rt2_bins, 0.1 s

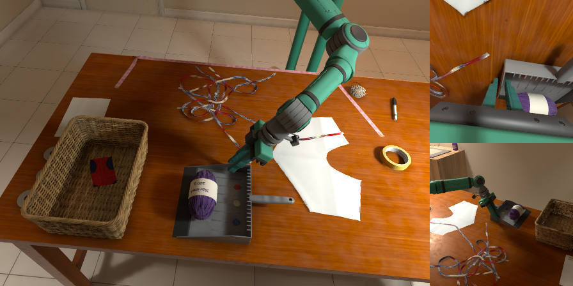R 533 398 37, 36 -35 -87, 70 71 1, 20. Camera 973 759 799, -45 -47 -76, -76 65 5

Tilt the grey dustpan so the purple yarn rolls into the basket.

0 129 127 126 128 128 128 215
